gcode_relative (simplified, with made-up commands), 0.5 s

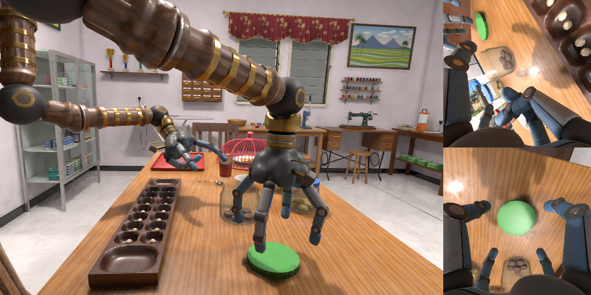R 791 -130 90, 0 0 -100, -83 56 0, 150, tips 0 -85 179, 85 0 179, 0 85 179, -84 0 179. L 619 218 102, 56 -47 -68, -81 -17 -56, 49, tips 0 -36 117, 114 0 177, 0 -105 179, 21 -1 134. Camera 624 -653 364, 8 98 -18, 100 -8 3

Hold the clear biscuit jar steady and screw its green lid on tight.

T1 G91 G1 X2.5 Y0.2 Z-59.9 A0.0 B-0.4 C0.0 S136.4
T1 M100 (thumb) 0.0 4.1 0.0
T1 M100 (index) -8.0 0.0 0.6
T1 M100 (middle) 0.0 -7.0 -0.1
T1 M100 (ring) 9.1 0.0 0.6
T2 G91 G1 X0.0 Y0.0 Z0.0 A0.0 B0.0 C0.0 S50.9
T2 M100 (ring) 0.1 0.1 -1.0
